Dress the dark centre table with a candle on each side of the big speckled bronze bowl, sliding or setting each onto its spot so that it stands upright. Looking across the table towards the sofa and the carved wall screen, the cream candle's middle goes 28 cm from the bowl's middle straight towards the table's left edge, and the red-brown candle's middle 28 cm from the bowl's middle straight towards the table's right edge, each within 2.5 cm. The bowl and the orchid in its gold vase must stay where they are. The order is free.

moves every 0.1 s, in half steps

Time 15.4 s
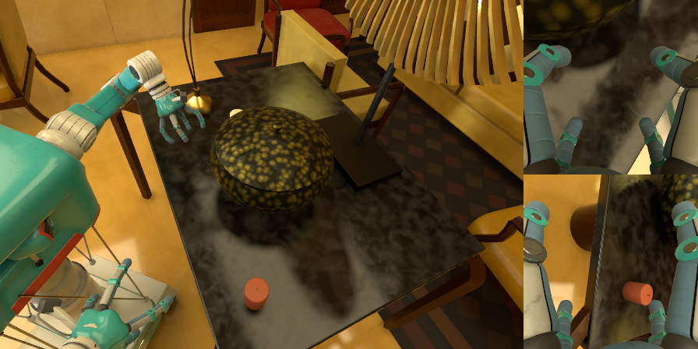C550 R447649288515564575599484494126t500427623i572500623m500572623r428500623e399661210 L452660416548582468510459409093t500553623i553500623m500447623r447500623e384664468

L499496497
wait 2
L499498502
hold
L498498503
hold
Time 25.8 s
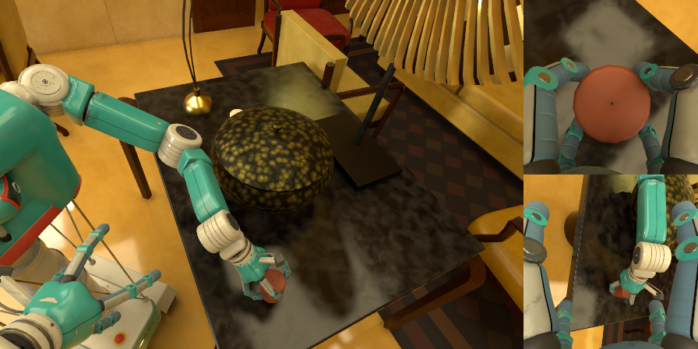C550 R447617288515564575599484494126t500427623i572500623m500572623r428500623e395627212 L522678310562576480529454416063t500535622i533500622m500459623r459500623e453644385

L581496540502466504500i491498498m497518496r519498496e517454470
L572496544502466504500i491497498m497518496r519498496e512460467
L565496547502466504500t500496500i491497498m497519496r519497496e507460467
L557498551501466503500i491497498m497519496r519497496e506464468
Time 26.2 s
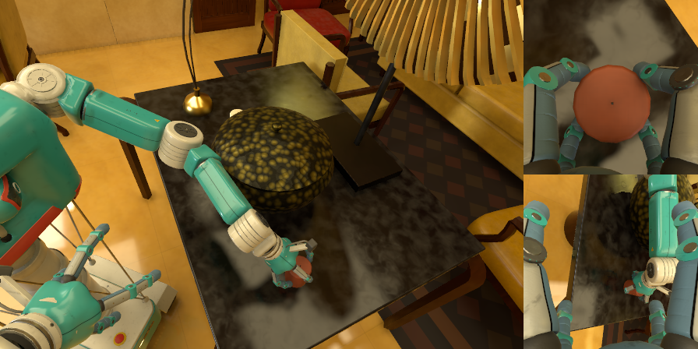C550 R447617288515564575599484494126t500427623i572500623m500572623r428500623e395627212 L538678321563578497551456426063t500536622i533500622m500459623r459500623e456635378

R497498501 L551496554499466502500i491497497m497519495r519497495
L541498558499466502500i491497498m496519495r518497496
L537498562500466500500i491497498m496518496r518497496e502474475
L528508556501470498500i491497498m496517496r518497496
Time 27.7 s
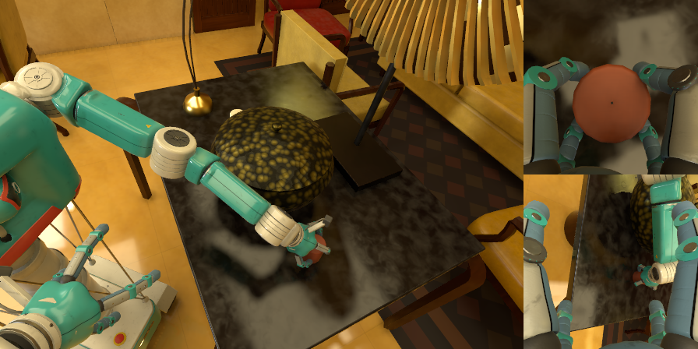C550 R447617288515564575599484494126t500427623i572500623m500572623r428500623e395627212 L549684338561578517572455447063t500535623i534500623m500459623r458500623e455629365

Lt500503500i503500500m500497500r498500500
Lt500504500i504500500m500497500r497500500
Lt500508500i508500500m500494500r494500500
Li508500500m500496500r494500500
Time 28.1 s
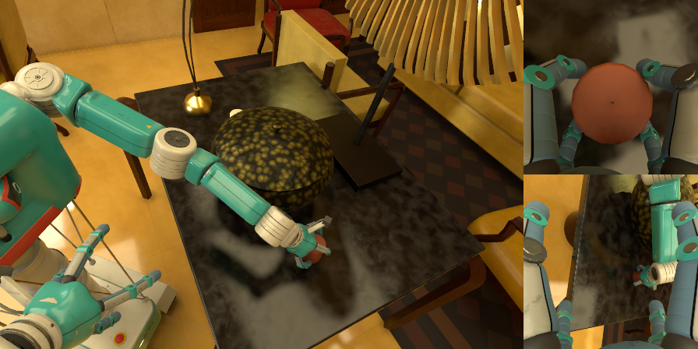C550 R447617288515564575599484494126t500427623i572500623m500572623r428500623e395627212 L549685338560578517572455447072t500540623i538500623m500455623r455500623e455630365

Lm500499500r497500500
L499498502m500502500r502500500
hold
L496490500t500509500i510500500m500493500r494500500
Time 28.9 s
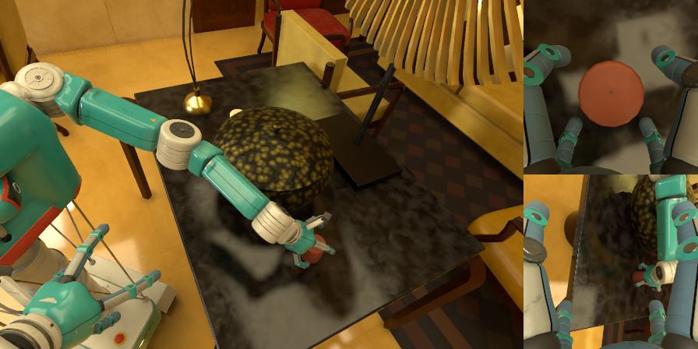C550 R447617288515564575599484494126t500427623i572500623m500572623r428500623e395627212 L546678338561578517572455447096t500555623i555500623m500445623r445500623e457628373

L464418493m500492500r492500500
L462420492
L465426492
L471440493502500501500
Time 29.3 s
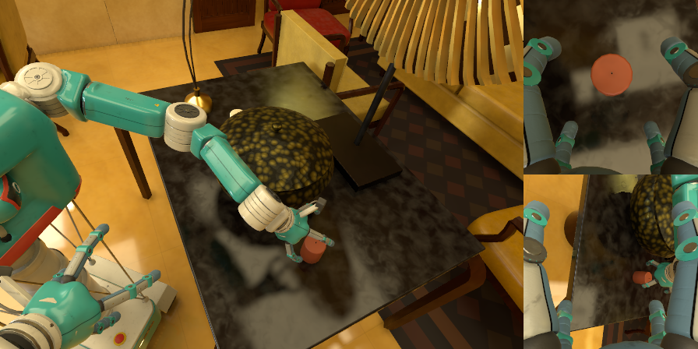C550 R447617288515564575599484494126t500427623i572500623m500572623r428500623e395627212 L539661336561578517572455447111t500563623i563500623m500438624r438500623e460623382

L482460495
L489476498
hold
hold
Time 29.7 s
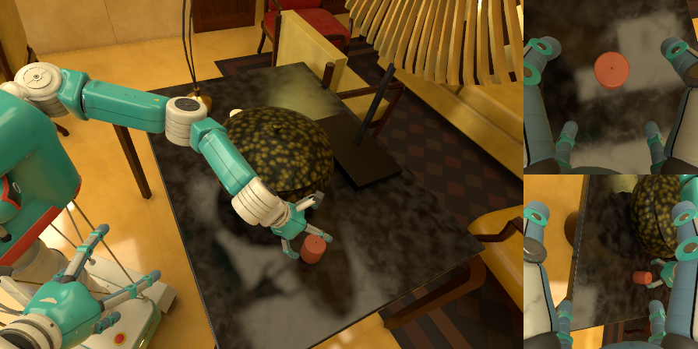C550 R447617288515564575599484494126t500427623i572500623m500572623r428500623e395627212 L536656335560578517572456447111t500563623i563500623m500438624r438500623e460620383

hold
hold
hold
hold
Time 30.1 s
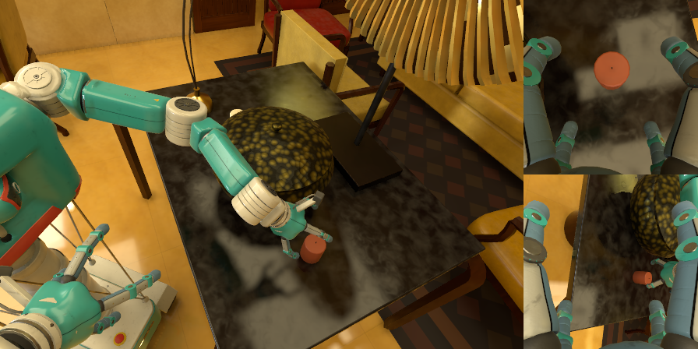C550 R447617288515564575599484494126t500427623i572500623m500572623r428500623e395627212 L536656335560578517572456447111t500563623i563500623m500438624r438500623e460620383

hold
hold
hold
hold
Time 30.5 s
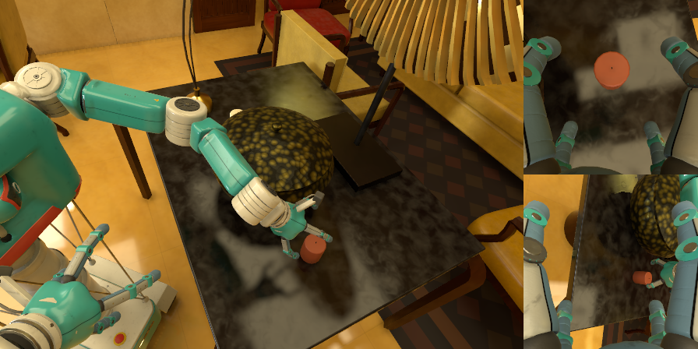C550 R447617288515564575599484494126t500427623i572500623m500572623r428500623e395627212 L536656335560578517572456447111t500563623i563500623m500438624r438500623e460620383

done
